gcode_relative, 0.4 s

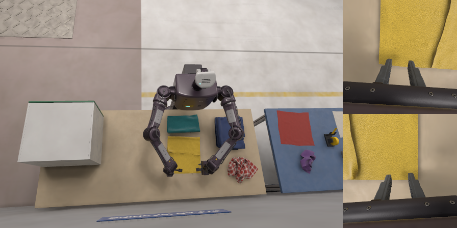R 555 -156 892, -14 17 -97, 99 -2 -15, 33. L 557 97 892, -15 -18 -97, -99 2 15, 33. Base. Camera 697 -346 2686, -32 12 -94, 5 99 10

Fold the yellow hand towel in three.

T1 G91 G1 X18.6 Y-3.2 Z-13.9 A-1.5 B-2.6 C0.1 S36.3
T2 G91 G1 X18.4 Y-3.4 Z-13.6 A1.9 B-2.8 C-0.7 S36.8
